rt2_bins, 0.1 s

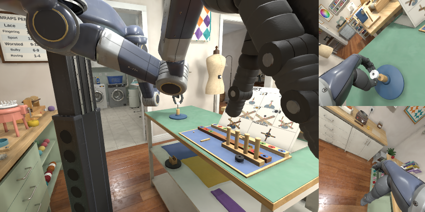R 468 -394 333, 2 1 -100, 41 -91 0, 96, tips 15 -12 123, 21 106 124, 4 106 125, -13 107 122, -28 104 102. L 217 682 128, 1 2 -100, -83 -56 -1, 24, tips 15 -27 124, 23 -67 125, 7 -66 124, -10 -43 56, -22 -42 51. Base. Camera 409 -523 375, -27 94 -22, 96 27 -4

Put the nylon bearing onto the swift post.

0 128 128 128 128 128 128 0 128 128 128 128 128 128 128 128 128 128 128 128 128 128 128 128 128 127 128 128 128 231 128 128 128 128 128 128 128 128 128 128 128 128 128 128 128 128 128 128
